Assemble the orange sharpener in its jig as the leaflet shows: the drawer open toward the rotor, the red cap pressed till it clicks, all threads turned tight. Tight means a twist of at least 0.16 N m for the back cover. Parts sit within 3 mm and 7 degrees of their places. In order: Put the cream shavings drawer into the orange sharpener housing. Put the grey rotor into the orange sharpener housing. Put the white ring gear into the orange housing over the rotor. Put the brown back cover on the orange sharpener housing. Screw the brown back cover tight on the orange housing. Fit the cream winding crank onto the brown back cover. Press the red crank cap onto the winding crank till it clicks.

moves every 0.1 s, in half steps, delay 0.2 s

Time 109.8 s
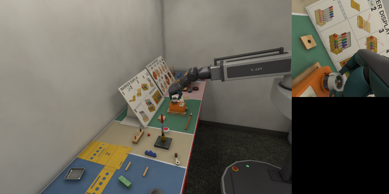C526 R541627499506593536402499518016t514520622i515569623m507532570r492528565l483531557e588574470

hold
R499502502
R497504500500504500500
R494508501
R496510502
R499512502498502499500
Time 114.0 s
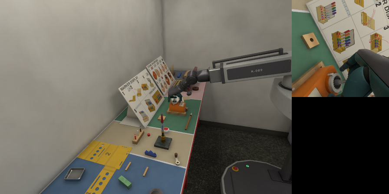C526 R541630499507593535402500521038t515508622i515587623m506536587r491531578l482532570e587575470

R566470570500540500500
R575486582500556500500
R577498585497568500500
R574504583494572505500
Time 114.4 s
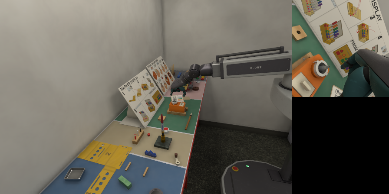C526 R552622510514594532409500541046t515503622i515592622m506536587r491531578l482532570e594570476

R572506585488572514500
R570508581483570520500
R570508581483570527500
R571510579484570533500
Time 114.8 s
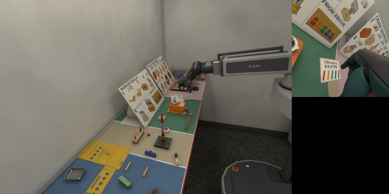C526 R568623527519597516440499580046t515503622i515592622m506536587r491531578l482532570e599570487

R573512580488568538500
R575514582493566541500
R573514580497562542500
R576516583502556543500
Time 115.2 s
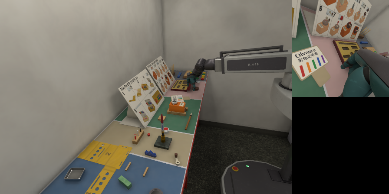C526 R583625542497600500486499599046t515503622i515592622m506536587r491531578l482532570e611571500

R577518588505536545500
R577522595507516546500
R570522593509506540500
R559522587509502533500
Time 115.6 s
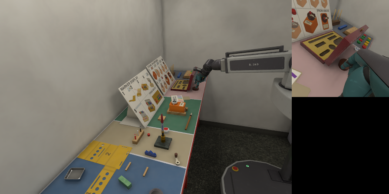C526 R599628560466594506519500598046t515503622i515592622m506536587r491531578l482532570e630578511

R544520577507502522500
R529518564
R515516545
R507512532502500501500
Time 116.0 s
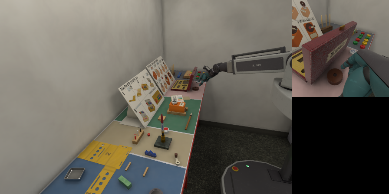C526 R610632577447584511520500598046t515503622i515592622m506536587r491531578l482532570e643585523

R501506516
R498502506
hold
hold
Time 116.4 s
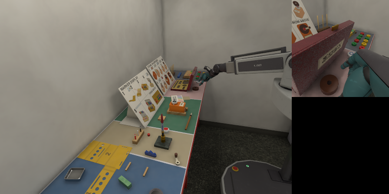C526 R611634583447584511520500598046t515503622i515592622m506536587r491531578l482532570e644587527

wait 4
R496500499
hold
hold
hold
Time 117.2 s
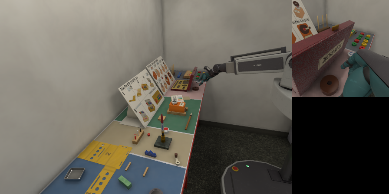C526 R611634583447584512521500598046t515503622i515592622m506536587r491531578l482532570e643587527

R495506504
R489516509
R482530515
R479540517
R479542517
